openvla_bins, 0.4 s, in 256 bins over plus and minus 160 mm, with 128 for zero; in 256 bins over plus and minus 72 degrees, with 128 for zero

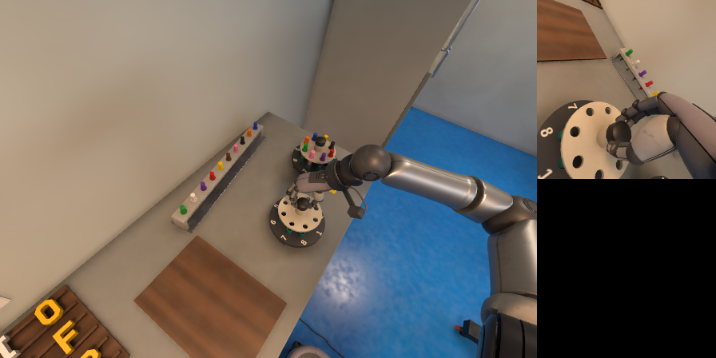R 86 61 601, -6 62 78, -95 -27 13, 24, tips 11 21 104, 20 56 106, 6 58 105, -8 34 48. Base. Camera 630, 8 -61 -79

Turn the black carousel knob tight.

127 128 128 121 179 194 28 128 128 128 128 128 128 128 128 128 128 129 127 128 128 128
